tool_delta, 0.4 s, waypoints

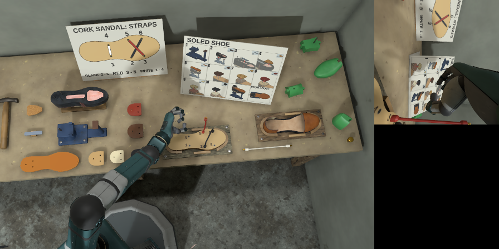R -1 1347 415, 80 52 29, -16 -29 94, 14, tips 17 26 106, 17 68 108, 6 44 74. Base. Camera 1482, 0 96 28, 100 0 0

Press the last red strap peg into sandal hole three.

R496511488496499502501t499499500i500500500m500500499
